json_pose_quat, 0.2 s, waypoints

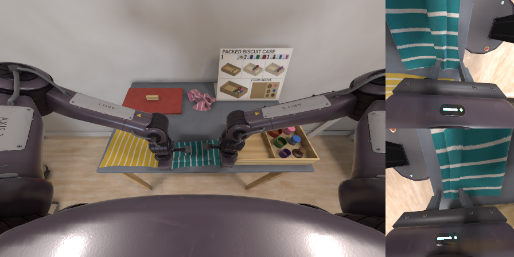R 341 -140 18, 0 0 -100, 100 -2 0, 44. L 331 110 17, 0 0 -100, -100 2 0, 44. Base. Head 0 56. Camera 127 0 625, 56 0 -83, 0 -100 0
{"right": {"position": [0.341, -0.140, 0.018], "rotation": [0.001, 0.715, 0.699, -0.002], "gripper": 0.044}, "left": {"position": [0.331, 0.110, 0.017], "rotation": [0.002, 0.701, -0.713, 0.000], "gripper": 0.044}, "base": [0.000, 0.000, 0.000], "head": [0.001, 0.978]}

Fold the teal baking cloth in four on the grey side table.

{"right": {"position": [0.333, -0.140, 0.017]}, "left": {"position": [0.322, 0.109, 0.018]}}
